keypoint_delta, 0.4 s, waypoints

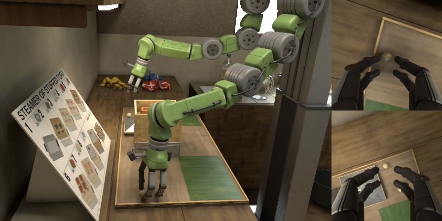R -149 426 1471, -29 96 6, 19 -1 98, 32, tips 18 -24 147, 18 24 147, -18 24 147, -18 -23 146. L -27 552 793, -13 99 -6, -37 0 93, 31, tips 18 24 147, 18 -24 147, -18 -23 147, -18 23 147. Base. Camera 1369, 1 34 94, 100 -4 0

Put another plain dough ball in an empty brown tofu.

R500500500499500496501500504t500500500i500501500m500501500r500500500 L500500500510499475490499525t500491500i500509500m500500500r500500500
